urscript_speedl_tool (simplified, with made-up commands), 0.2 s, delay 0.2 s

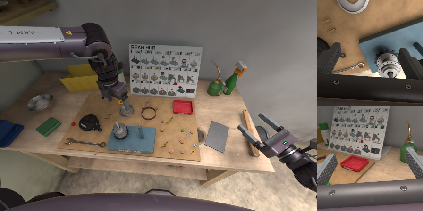R 362 421 261, -45 0 89, 89 0 45, 110. L -182 437 369, 0 100 -1, 86 -1 -50, 93. Base. Camera 628, 0 78 63, 100 0 0

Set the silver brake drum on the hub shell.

right: speedl(in_tool([0.000, 0.000, 0.000, 0.00, 0.00, 0.00]), a=5)
right: rq_move(0)
left: speedl(in_tool([0.093, -0.033, 0.120, 0.01, 0.01, -1.31]), a=5)
left: rq_move(40)
set_base([0.000, 0.000, 0.00])
